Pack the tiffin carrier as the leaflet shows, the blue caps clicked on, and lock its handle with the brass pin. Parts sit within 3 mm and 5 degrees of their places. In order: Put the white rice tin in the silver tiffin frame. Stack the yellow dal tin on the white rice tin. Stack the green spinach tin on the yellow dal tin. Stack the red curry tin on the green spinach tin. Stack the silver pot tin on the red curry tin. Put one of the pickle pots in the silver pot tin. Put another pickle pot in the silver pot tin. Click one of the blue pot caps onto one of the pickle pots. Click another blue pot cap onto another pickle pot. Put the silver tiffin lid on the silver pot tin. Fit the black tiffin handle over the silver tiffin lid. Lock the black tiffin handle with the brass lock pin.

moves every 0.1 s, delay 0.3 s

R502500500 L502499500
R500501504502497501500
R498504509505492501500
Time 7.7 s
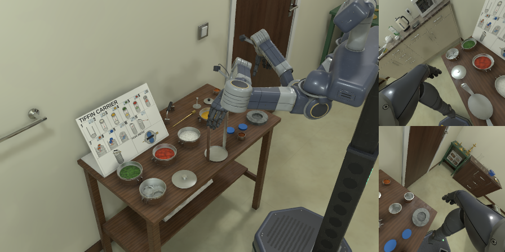C538 R592733655491600499560506580096t515488623i521606624m504606625r487607622l472604602e615713571 L535742568499599512566491575096t515512623i521394624m504394625r487393622l472396602e544674508

R497507514507488501500
R497508516508485502500
R496509517509484503500
R496509518509484503500
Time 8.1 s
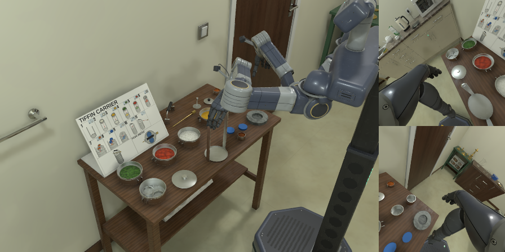C538 R591735659490599504551501586096t515488623i521606624m504606625r487607622l472604602e617717571 L535741568499599512566491575096t515512623i521394624m504394625r487393622l472396602e544674508

R496509518509484502500e510517501
R496509518510485502500
R496509518510485503500
R496509518509484503500
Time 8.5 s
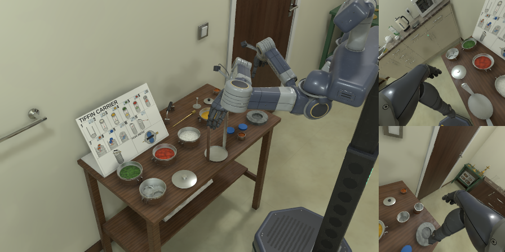C538 R588739667485598514528491595096t515488623i521606624m504606625r487607622l472604602e622726571 L535741568499599512566491575096t515512623i521394624m504394625r487393622l472396602e544674508

R496509518509484502500
R497509518509484502500
R498508517509484503500
R500507516508484503500
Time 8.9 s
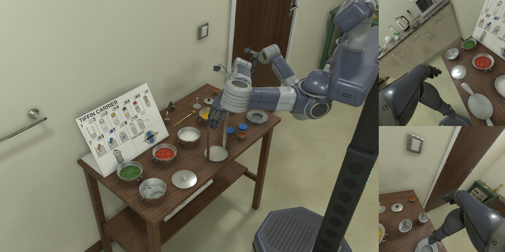C538 R585743675477594523505477597096t515488623i521606624m504606625r487607622l472604602e627735574 L535741568499599512566491575096t515512623i521394624m504394625r487393622l472396602e544674508

R501506514507483502500
R503504511507483502500
R505502509506483501500
R508500507504482501500
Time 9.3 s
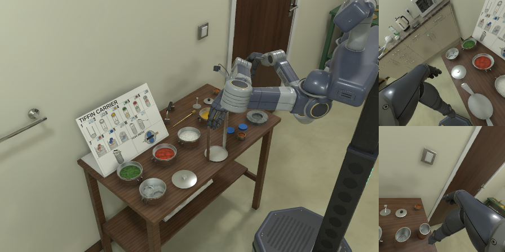C538 R584746683468590528481465592096t515488623i521606624m504606625r487607622l472604602e633745580 L535741568499599512566491575096t515512623i521394624m504394625r487393622l472396602e544674508

R510498504503482500500e510515524
R511495501503482500500e506511523
R513493498502481500500
R516492496501481499500
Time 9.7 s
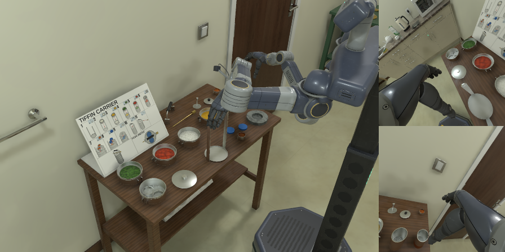C538 R586747686460589524458459581096t515488623i521606624m504606625r487607622l472604602e640754591 L535741568499599512566491575096t515512623i521394624m504394625r487393622l472396602e544674508

R517491495500482498500
R518490493500482497500
R518489492500481497500
R518489492499481498500
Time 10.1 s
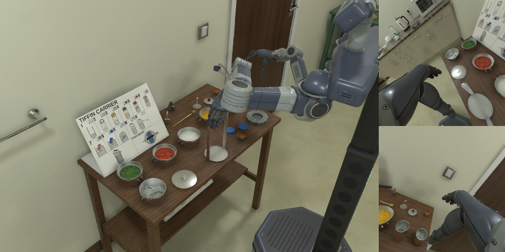C538 R593744684457589514436458565096t515488623i521606624m504606625r487607622l472604602e640756601 L535741568499599512566491575096t515512623i521394624m504394625r487393622l472396602e544674508

R519489493499482498500
R519489493499482497500e483485532
R516490493499484497500e489487530
R513490496499487498500e511501531
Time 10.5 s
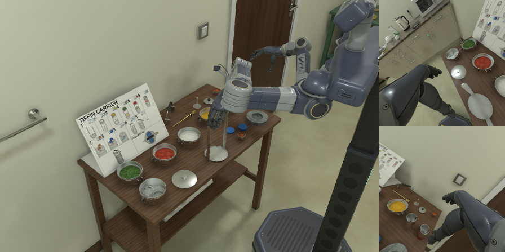C538 R600739680458591503419461544096t515488623i521606624m504606625r487607622l472604602e634753614 L535741568499599512566491575096t515512623i521394624m504394625r487393622l472396602e544674508

R511492497500489498500e537516533
R511495495499490498500e548518532
R512495494498489499500e549513531
R513493494499487499500e546506531
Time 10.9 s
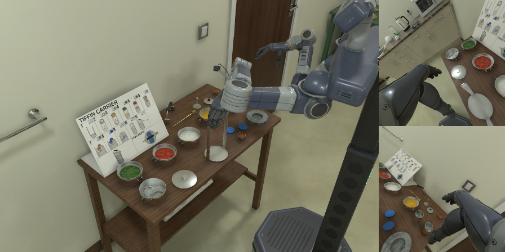C538 R606735677462593494410465525096t515488623i521606624m504606625r487607622l472604602e639753628 L535742568499599512566491575096t515512623i521394624m504394625r487393622l472396602e544674508

R514492494499486498500e543500531
R515491493499484498500e544494532
R517490492499483498500e543490531
R518489491499482497500e540486529
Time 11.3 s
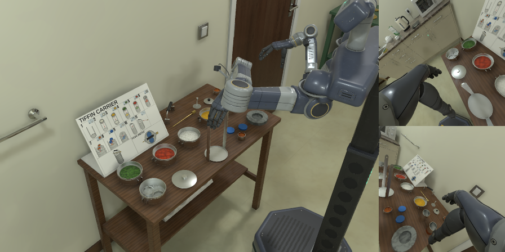C538 R612732675467594486405468507096t515488623i521606624m504606625r487607622l472604602e659756642 L535741568499599512566491575096t515512623i521394624m504394625r487393622l472396602e544674508

R518489491500482497500e537482527
R518489492500482498500e534480524
R517490492499482498500e529479521
R514491492499485498500e523480517
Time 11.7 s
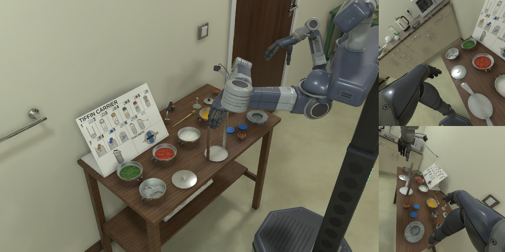C538 R619728671477595478406473482096t515488623i521606624m504606625r487607622l472604602e677750655 L535741568499599512566491575096t515512623i521394624m504394625r487393622l472396602e544674508

R510493494499489498500e517485512
R506496497e508492507 L500500499
hold
R500500499500500500500
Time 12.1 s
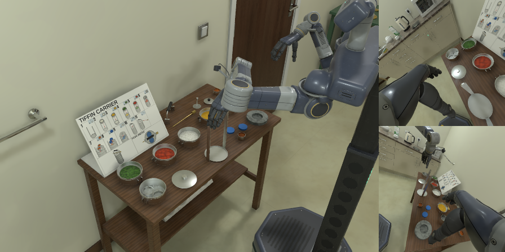C538 R626724668486595473411475461096t515488623i521606624m504606625r487607622l472604602e688742662 L535741568499599512566491575096t515512623i521394624m504394625r487393622l472396602e544674508

hold
hold
Le497514498
R501499499 Le496523498
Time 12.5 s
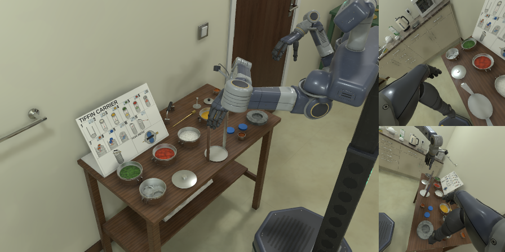C538 R626724668486595472412476460096t515488623i521606624m504606625r487607622l472604602e689742663 L535741568499599512566491575096t515512623i521394624m504394625r487393622l472396602e544674508

Le497520499
hold
hold
hold
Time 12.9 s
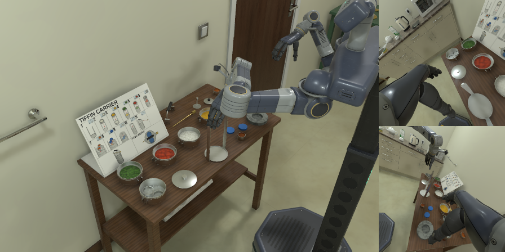C538 R626724668486595472412476460096t515488623i521606624m504606625r487607622l472604602e689742663 L535741568499599512566491575096t515512623i521394624m504394625r487393622l472396602e543681507

hold
B495493493
B486481481
B477469469
B473463463
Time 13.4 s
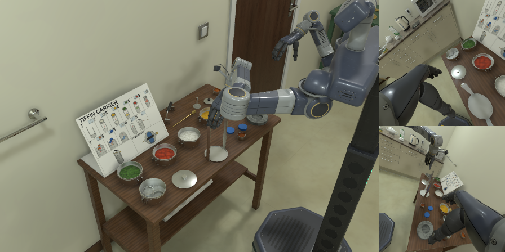C538 R627724668486595473411476461096t515488623i521606624m504606625r487607622l472604602e691742663 L535742569500599512566491574096t515512623i521394624m504394625r487393622l472396602e544682508

B473463463
B477470470
B486482482
hold
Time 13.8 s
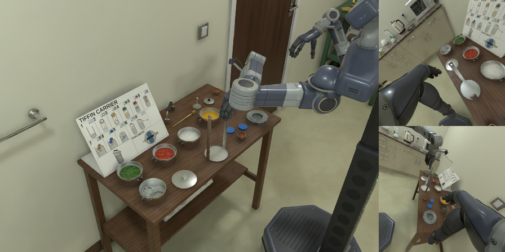C538 R660724677483595474408475470096t515488623i521606624m504606625r487607622l472604602e720742665 L558741589500599512574492567096t515512623i521394624m504394625r487393622l472396602e557681527

hold
hold
hold
hold
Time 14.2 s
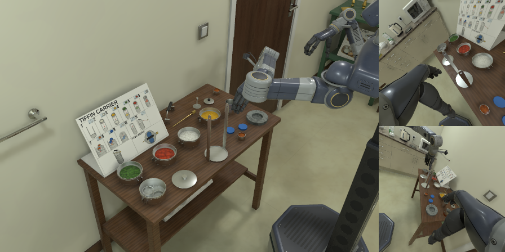C538 R667724678482595475407476473096t515488623i521606624m504606625r487607622l472604602e728742665 L562742593501599512576491565096t515512623i521394624m504394625r487393622l472396602e562682531

hold
hold
hold
hold
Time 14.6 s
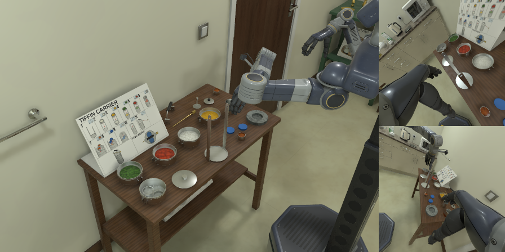C538 R668724679482595475407475473096t515488623i521606624m504606625r487607622l472604602e728742665 L563741594501599512576492565096t515512623i521394624m504394625r487393622l472396602e562682532

hold
Lt500501500i500499500
Lt500506498i500493497m500496498r500499499
Lt500514493i500484491m500489494r500492496l500496497
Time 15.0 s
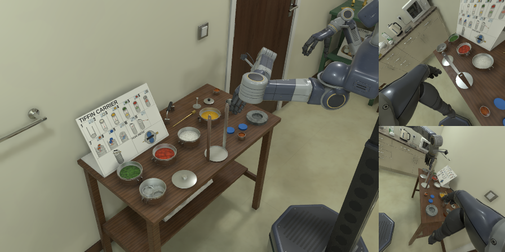C538 R667724679483595475407476473096t515488623i521606624m504606625r487607622l472604602e728742665 L562742594501599512576491565096t515512623i521394624m504394625r487393622l472396602e562682532

Lt502520487i500479485m500481487r500488493l499489492
Lt502518486m500482486r500481487l499486488
Lt498510490i500490490r500487490l498485487
Lt498504496i500495495m500494495
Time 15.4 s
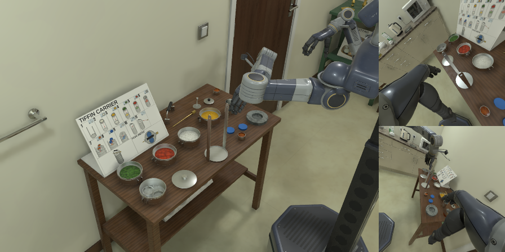C538 R667724679482595475407476473096t515488623i521606624m504606625r487607622l472604602e728742665 L563741594501599512576491565096t516526616i521380617m504382619r487386618l472392600e562682532

Lt499501498r500495495
Ll499496496
L496499501500502500500t500495504i500506505m500505504r500505504l501502502e501496502
L487499505500506500500r500505504e502490501
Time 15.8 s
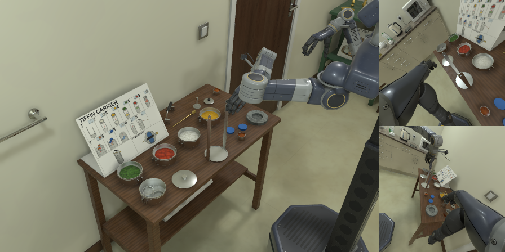C538 R667724679482595475407476473096t515488623i521606624m504606625r487607622l472604602e728742665 L562741594501599512576491565096t515536607i521370607m504370608r487372607l470379588e562682532

L476498510499510501500t500496504i500506504m500505504r500505504e501492499
L465498514499514501500t500497503i500503502m500503503r500502502e501495499
L458499517499517501500e501496501
L454499518498518501500i500501501m500501500e500499501
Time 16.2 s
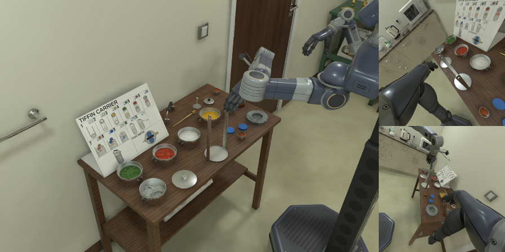C538 R667724679482595475407476473096t515488623i521606624m504606625r487607622l472604602e728742665 L557741596502599511581492558096t515532610i521376612m504375612r487375609l471381590e562679531

L455499518498518501500t500501499m500501500e499503503
L456501518499518501500t500498501i500501501m500501501e499504504
L459507516499518502500t500490505i500505502m500504502e499506504
L464514514499518502500t500500501i500499500m500500501
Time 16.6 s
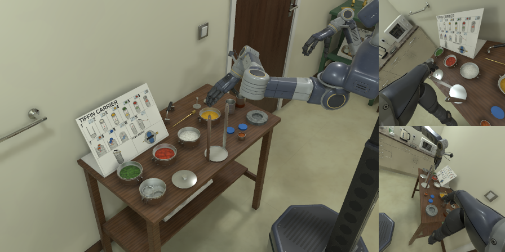C538 R667724679482595475407476473096t515488623i521606624m504606625r487607622l472604602e728742665 L537741604504600507594494534096t515530612i521378613m504377614r487377611l471381590e562678532

L470523512500518502500t500499501i500501501m501500500
L475533510500518502500t500505498i500497499m500498500
L479540508500518502500m500499499e498523504
L482544508500519502500
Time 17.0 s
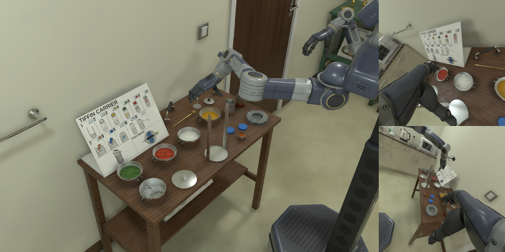C538 R667724679482595475407476473096t515488623i521606624m504606625r487607622l472604602e728742665 L520747611504600504600496507096t515527615i521379614m504378615r487377611l471381590e562683534

L484546507499519502500
L484546507499518502500t500500499
L484546507500517502500e503528510
L486548506500516502500e505528512
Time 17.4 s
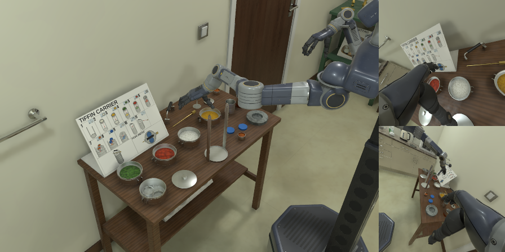C538 R667724678482595475407476473096t515488623i521606624m504606625r487607622l472604602e728742665 L511766615503600501598498479096t515529614i521378614m504377614r487377611l471381590e561694535

L490543504500513502500e505528514
L496533502500508501500e505522512
L500521500501504501500e504515506
L501509500e502507504
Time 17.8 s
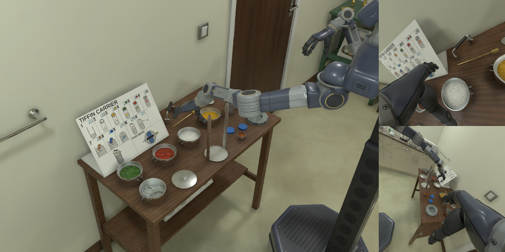C538 R667724679482595475407476473096t515488623i521606624m504606625r487607622l472604602e728742665 L505786618501600499590499456096t515529613i521378614m504377614r487377611l471381590e563707540

L501502499
hold
hold
hold
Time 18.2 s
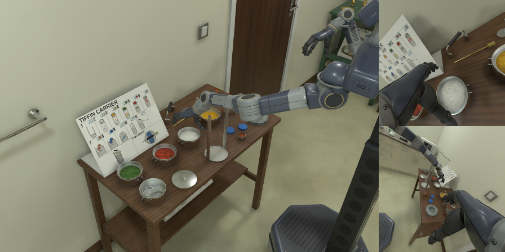C538 R667724678482595475407476473096t515488623i521606624m504606625r487607622l472604602e728742665 L504792618500600500588500453096t515529613i521378614m504377614r487377611l471381590e564710542

hold
L502499499
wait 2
L502510498
L504521497
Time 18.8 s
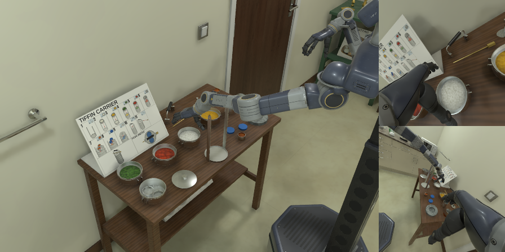C538 R667724679482595475407476473096t515488623i521606624m504606625r487607622l472604602e728742665 L504792618500600500588500453096t515529613i521378614m504377614r487377611l471381590e564710541

L503527498
L502527499500500500500
L502522499
L501514499
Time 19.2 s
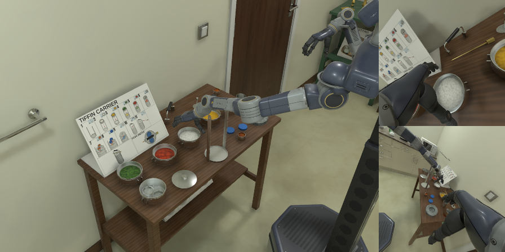C538 R667724679482595475407476473096t515488623i521606624m504606625r487607622l472604602e728742665 L505800617500600500588500453096t515529613i521378614m504377614r487377611l471381590e565715543

L501506499
hold
hold
Lt500498502i500506504m500503503r500504503l501503503
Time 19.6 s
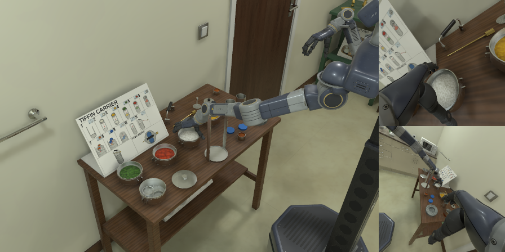C538 R667724679482595475407476473096t515488623i521606624m504606625r487607622l472604602e728742665 L505807617500600500588500453096t515529613i521378614m504377614r487377611l471381590e567719546

Lt500497502m500504503r500505504
Lt500497502i500506504m500505504r500505504l500504504
Lt500497502i500505504m500505504r500505504l500505504
Li500505503m500505503r500506504l500505504
Lt500497502i500501500m500505503r500506504l500505504
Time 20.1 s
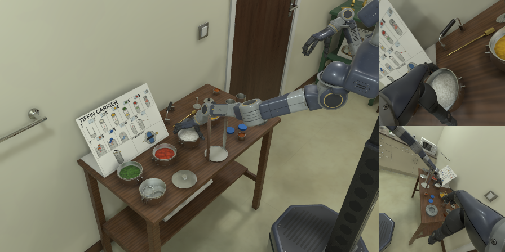C538 R667724679482595475407476473096t515488623i521606624m504606625r487607622l472604602e728742665 L505807617500600500588500453096t515527615i521383617m504380617r487381614l472384593e567719546

Lt500496502i500500499m500505503r500507503l500505504
Lt500495502m500505503r500507503l500505503
Lt500496502m499500500r500506502l500506504
Lt500497502m500499499r500504501l500504503
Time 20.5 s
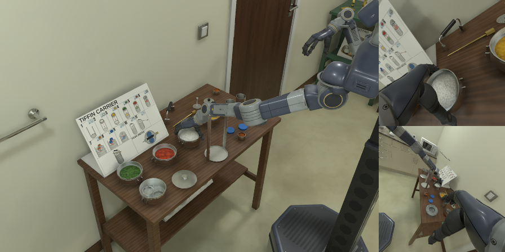C538 R667724679482595475407476473096t515488623i521606624m504606625r487607622l472604602e728742665 L505807617500600500588500453096t515523617i521385619m504387621r488388619l472390598e567719546

Lt500496503m500499499r500499500
Lt500495503l500503502
Lt500495501i500502500m500502500l500496498
Lt501485503i500506502m500505501
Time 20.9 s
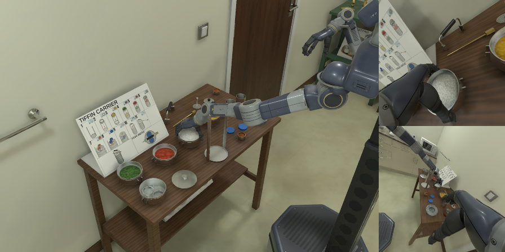C538 R667724679482595475407476473096t515488623i521606624m504606625r487607622l472604602e728742665 L505807617500600500588500453096t515518620i521384618m504387622r487393621l472397603e567719546

Lt500477504i500511504m500508502r500502500
Lt500477504i500511504m500509502r500503501
Lm500510502r500505501
Lt499479504
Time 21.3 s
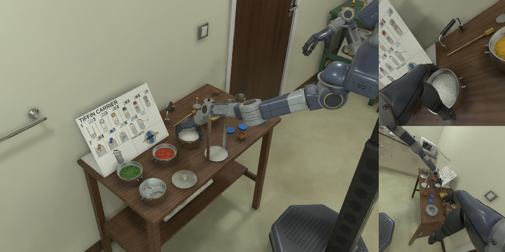C538 R667724679482595475407476473096t515488623i521606624m504606625r487607622l472604602e728742665 L505807617500600500588500453096t515513621i521387619m504387622r487391621l472395602e567719546

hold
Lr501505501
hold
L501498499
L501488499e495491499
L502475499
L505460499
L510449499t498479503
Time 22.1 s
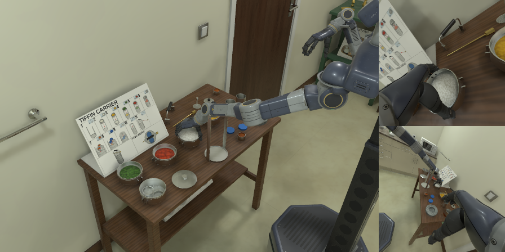C538 R667724679482595475407476473096t515488623i521606624m504606625r487607622l472604602e728742665 L506806617500600500588500453096t515513622i521388619m504388622r487392621l472395602e567718545

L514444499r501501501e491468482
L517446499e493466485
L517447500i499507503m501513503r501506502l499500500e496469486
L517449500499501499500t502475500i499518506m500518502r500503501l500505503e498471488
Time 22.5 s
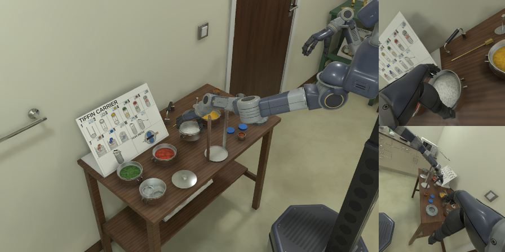C538 R667724678482595475407476473096t515488623i521606624m504606625r487607622l472604602e728742665 L508788617500600500588500453096t515512622i521389620m504388622r487392621l472395602e563706536

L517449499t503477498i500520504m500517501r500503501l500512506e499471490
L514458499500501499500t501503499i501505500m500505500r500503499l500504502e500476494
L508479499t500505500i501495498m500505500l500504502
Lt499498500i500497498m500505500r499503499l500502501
